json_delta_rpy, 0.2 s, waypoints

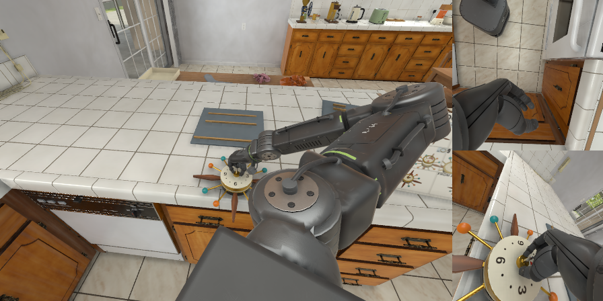R 271 -493 68, 0 0 -100, 99 -15 0, 9, tips 8 24 105, 15 54 105, 6 37 59, -8 33 53, -18 34 48. L 382 714 170, 28 85 -44, 16 41 90, 21, tips 10 -18 104, 17 -47 105, 0 -56 107, -8 -34 51, -18 -31 46. Base. Head -62 43. Camera 91 -73 604, 35 -64 -68, -88 -47 0

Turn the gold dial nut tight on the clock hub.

{"right": {"position": {"x": -0.3, "y": -0.1, "z": 0.1}, "rotation": {"roll": 0.0, "pitch": 0.0, "yaw": 0.1}, "grip": 0.00, "thumb": {"thumb_x": 5.0, "thumb_y": 0.0, "thumb_z": 0.0}, "index": {"index_x": -2.0, "index_y": 0.0, "index_z": 0.0}, "middle": {"middle_x": 0.0, "middle_y": -0.1, "middle_z": -0.4}, "ring": {"ring_x": 0.0, "ring_y": 0.1, "ring_z": -0.7}, "little": {"little_x": 0.3, "little_y": 0.0, "little_z": -0.3}}, "left": {"position": {"x": -0.1, "y": -0.1, "z": 0.2}, "thumb": {"thumb_x": 0.8, "thumb_y": -0.2, "thumb_z": -0.2}, "middle": {"middle_x": -0.1, "middle_y": -0.2, "middle_z": 0.1}, "ring": {"ring_x": -0.1, "ring_y": -0.2, "ring_z": 0.4}, "little": {"little_x": 0.8, "little_y": -0.8, "little_z": -0.2}}, "base": {"forward": 0.0, "left": 0.1, "turn_left": 0.0}}
